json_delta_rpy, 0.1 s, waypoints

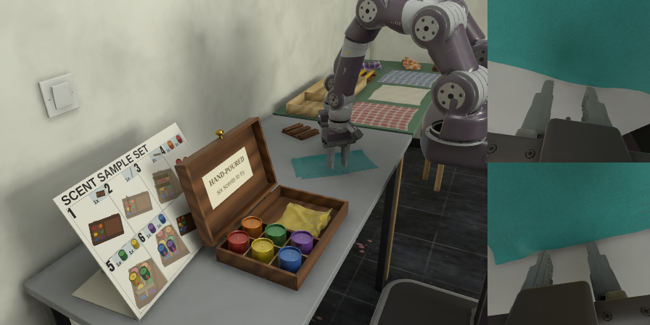R 451 -59 53, -1 1 -100, 81 59 0, 44. L 387 66 46, 0 -1 -100, -71 -70 1, 37. Base. Camera 14 1201 650, 49 -75 -45, -85 -52 -6

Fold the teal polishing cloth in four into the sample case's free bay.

{"right": {"position": {"x": 4.3, "y": 11.3, "z": -10.9}, "rotation": {"roll": 0.0, "pitch": 0.1, "yaw": 3.5}}, "left": {"position": {"x": -9.8, "y": -5.9, "z": -15.9}, "rotation": {"roll": 0.0, "pitch": 0.1, "yaw": -3.5}}, "base": {"forward": -0.8, "left": 0.0, "turn_left": 0.0}}
